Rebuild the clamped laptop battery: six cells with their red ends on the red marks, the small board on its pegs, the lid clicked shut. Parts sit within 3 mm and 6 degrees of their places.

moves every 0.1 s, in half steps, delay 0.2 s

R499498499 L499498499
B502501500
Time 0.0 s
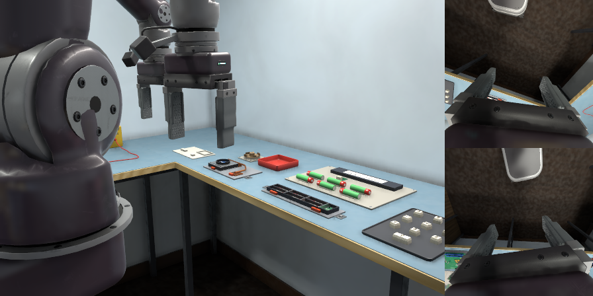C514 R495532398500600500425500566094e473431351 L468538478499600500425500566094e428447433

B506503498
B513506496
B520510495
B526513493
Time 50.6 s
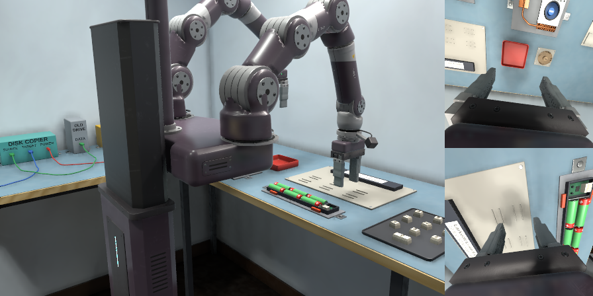C514 R595597526499600499417499444060e570479508 L552551614499600500445500584094e505461576

R562502581
R561504575
R555506570
R541506553
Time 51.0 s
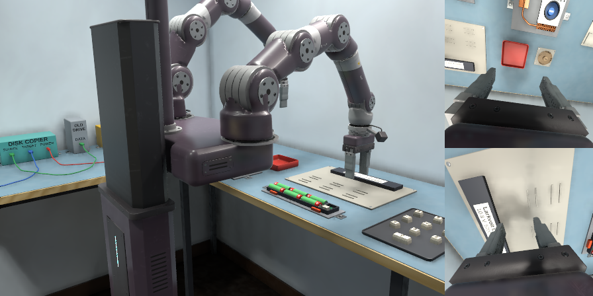C514 R611597546499600499417499444060e574491515 L552551614499600500445500584094e505460576

R527506534
R513504514
hold
hold
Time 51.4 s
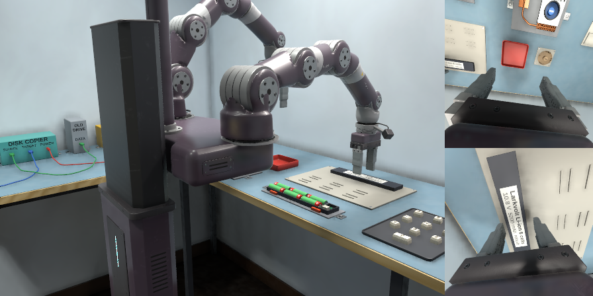C514 R620598558499600499417499444060e576506519 L552551614499600500445500584094e505460576

R499498497
R499502497
R499518497
R498532499
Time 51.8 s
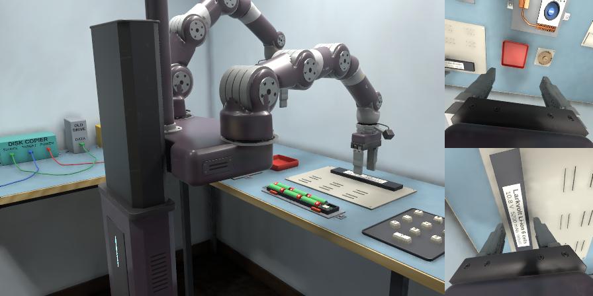C514 R621598559500600500417499444060e576507519 L552551614499600500445500584094e505460576

R498528499
R498516499501500498500
hold
hold
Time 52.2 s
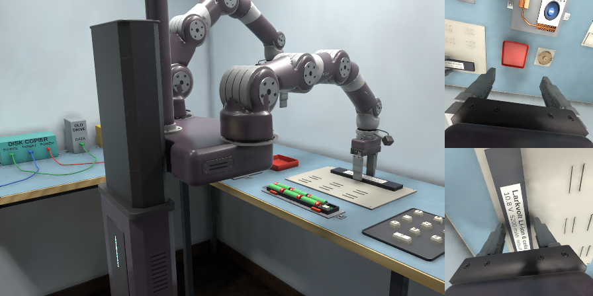C514 R621603559499600500417499444060e577511519 L552551614499600500445500584094e505460576

R499498497
R499500497500500500481
hold
hold
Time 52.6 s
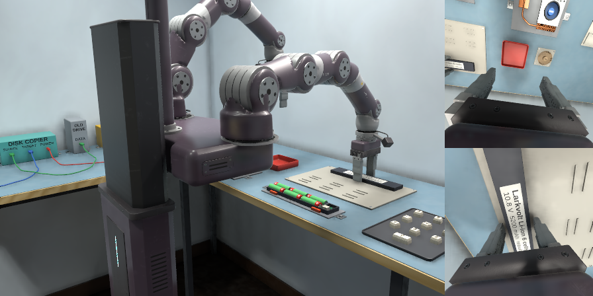C514 R621604559500600500417500444060e577512519 L552551614499600500445500584094e505460576

hold
R497494498
R489482491
R477468485500500500490
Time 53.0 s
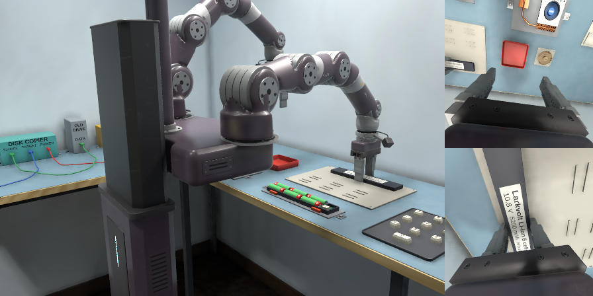C514 R621605559500600500417500444047e577512519 L552551614499600500445500584094e505460576

R453462469
R431466455
R417474447
R410482443
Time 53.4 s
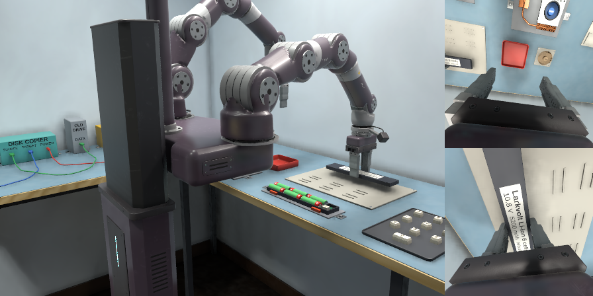C514 R614599555501600500417501444046e574501518 L552551614499600500445500584094e505460576

R407490441
R408494439
R406498438
R407500441
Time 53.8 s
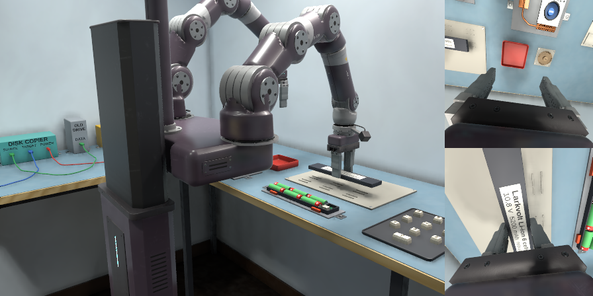C514 R598596544501600500417501444046e567484515 L552551614499600500445500584094e505461576

R407502441
R409504442
R411506441
R421508449
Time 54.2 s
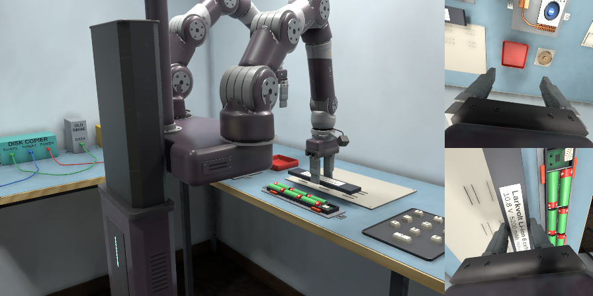C514 R576596531501600500417501444046e560475513 L552551614499600500445500584094e505461576

R441508462
R462508474
R480504487
R492502493500500500500
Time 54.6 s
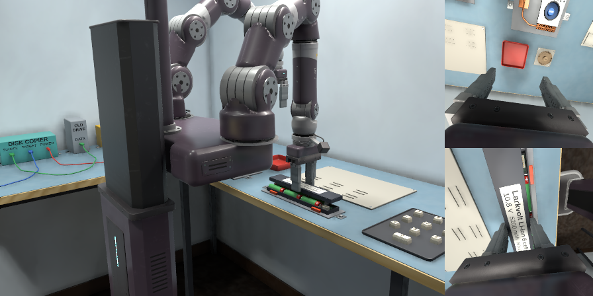C514 R561598521500600500417500444046e554473513 L552551614499600500445500584094e505461576

Re507500508
hold
hold
R499506497e499510497
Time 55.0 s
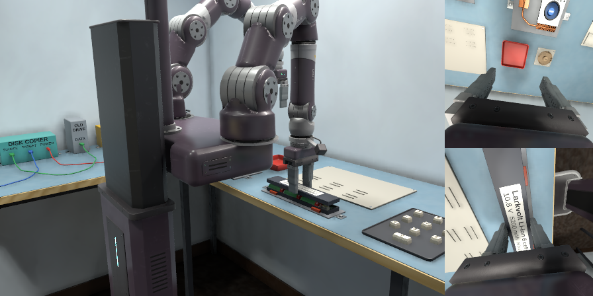C514 R560599520500600500417500444046e553473513 L552551614499600500445500584094e505461576

R499514497e503516499
R498514499e503516502
R498512499e503514504
R500510500e502512501
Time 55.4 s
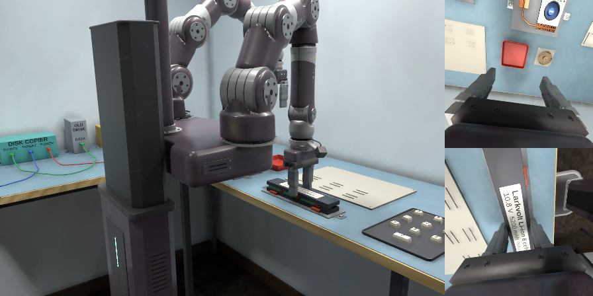C514 R560601520500600500417500444046e554475513 L552551614500600500445500584094e505461576

R499510497e501512498 Le502500501
R499514497e503516502 Le502498501
R499518497e503518502 Le502498501
hold
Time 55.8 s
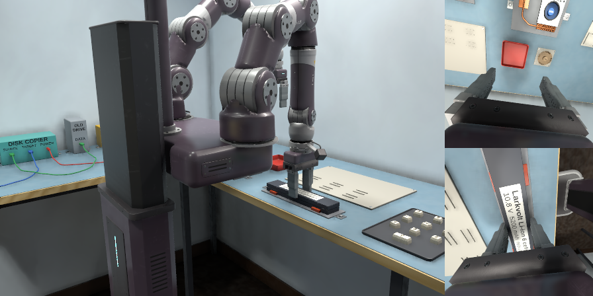C514 R560602521500600500417500444046e553477513 L552551614500600500445500584094e505460576

hold
hold
hold
R499508497
R499502497500500500510
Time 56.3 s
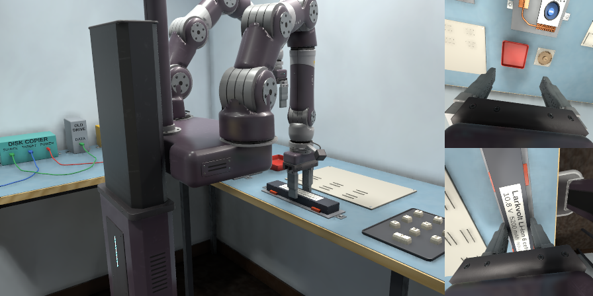C514 R560602521500600500417500444046e553477513 L552551614500600500445500584094e505460576

R499500497500500500508e504500505
Re505498507 Le498502499
hold
R497496496
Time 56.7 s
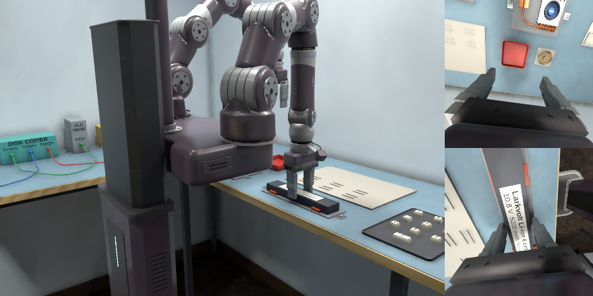C514 R560602521500600500417500444054e553477513 L553551614499600500445500584094e505460576

R500486500
R500474500500500500539e502476501 Le502500501
R501446498e495450493 Le502502501
R501422498e476430466
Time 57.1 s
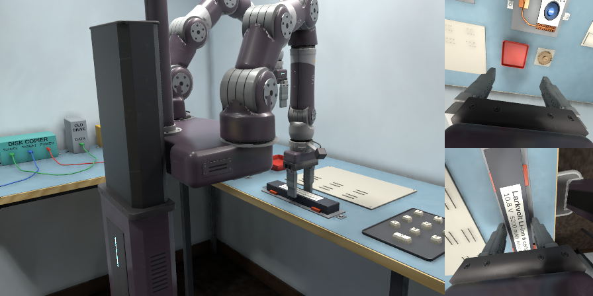C514 R560601520500600500417500444060e553476513 L552551614499600500445500584094e505461576

R499410497e461426446
R498408499e456432443
R498428499e467452456
R498454499e481470473 Le502502501
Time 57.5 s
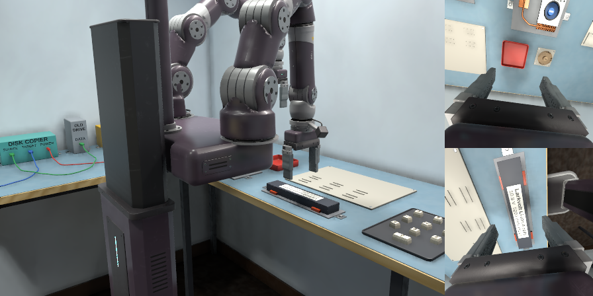C514 R560584520500600500417500444093e549463506 L552551614499600500445500584094e505461576

R500478500
hold
hold
hold
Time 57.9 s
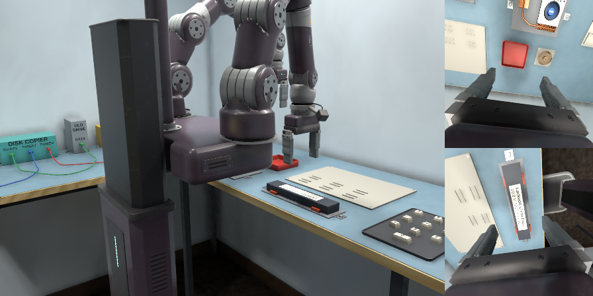C514 R560576520500600500417500444093e543455499 L552551614499600500445500584094e505461576

hold
R499498497
hold
hold
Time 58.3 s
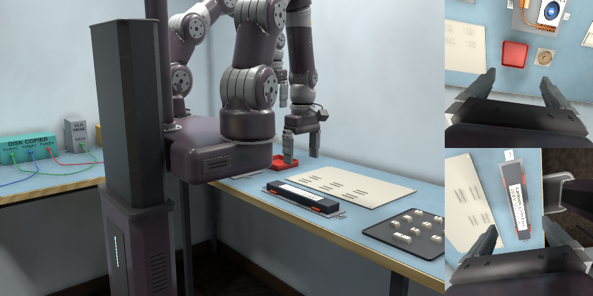C514 R560576520500600500417500444093e543455500 L552551614499600500445500584094e505460576

hold
hold
hold
hold
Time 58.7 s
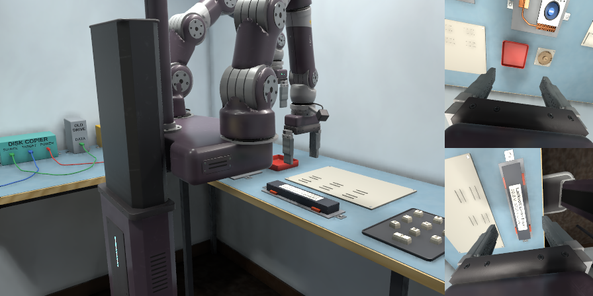C514 R560576520500600500417500444093e543455499 L552551614499600500445500584094e505460576

done
